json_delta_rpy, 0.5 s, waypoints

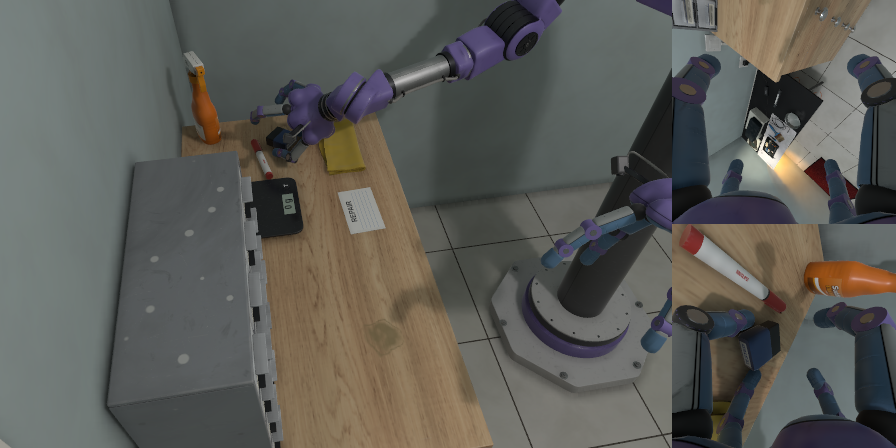R 745 -569 52, 28 -75 -60, -51 -65 56, 107, tips 0 -63 179, 63 0 179, 0 63 179, -63 0 179. L 660 234 229, 57 0 -82, -58 -71 -41, 195, tips 0 110 179, 110 0 179, 0 -110 179, -110 0 179. Camera 1231 365 866, -38 -55 -75, -82 58 -1

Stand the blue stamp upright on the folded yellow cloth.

{"right": {"position": {"x": -1.1, "y": 3.6, "z": -6.2}, "rotation": {"roll": 0.1, "pitch": -0.1, "yaw": 0.2}, "grip": 0.45, "thumb": {"thumb_x": 0.0, "thumb_y": 10.6, "thumb_z": 0.0}, "index": {"index_x": -12.0, "index_y": 0.0, "index_z": 0.1}, "middle": {"middle_x": 0.0, "middle_y": -10.6, "middle_z": 0.0}, "ring": {"ring_x": 11.3, "ring_y": 0.0, "ring_z": 0.1}}, "left": {"position": {"x": 0.2, "y": 0.1, "z": 0.0}}}
